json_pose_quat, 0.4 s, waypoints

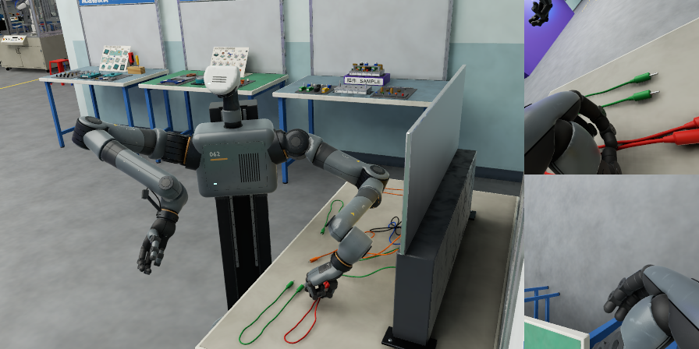R 543 -240 204, 97 4 -23, -17 -55 -82, 37, tips 17 20 124, 26 73 124, 6 74 125, -13 40 67. L 518 237 21, 0 0 -100, 7 100 0, 0, tips 18 -39 107, 24 -50 107, 6 -45 63, -13 -42 57. Base. Camera 1688 88 921, -92 0 -39, 3 100 -6
{"right": {"position": [0.543, -0.240, 0.204], "rotation": [0.308, -0.699, 0.360, -0.537], "gripper": 0.037, "thumb": [0.017, 0.020, 0.124], "index": [0.026, 0.073, 0.124], "middle": [0.006, 0.074, 0.125], "ring": [-0.013, 0.040, 0.067]}, "left": {"position": [0.518, 0.237, 0.021], "rotation": [0.001, 0.033, 0.999, 0.002], "gripper": 0.000, "thumb": [0.018, -0.039, 0.107], "index": [0.024, -0.050, 0.107], "middle": [0.006, -0.045, 0.063], "ring": [-0.013, -0.042, 0.057]}, "base": [0.000, 0.000, 0.000]}

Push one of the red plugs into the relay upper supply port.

{"right": {"gripper": 0.036, "middle": [0.006, 0.073, 0.125], "ring": [-0.013, 0.041, 0.068]}, "left": {"position": [0.519, 0.226, 0.021], "rotation": [-0.001, 0.256, 0.967, 0.005], "thumb": [0.019, -0.047, 0.103], "index": [0.023, -0.043, 0.104], "middle": [0.006, -0.044, 0.064], "ring": [-0.013, -0.043, 0.056]}}
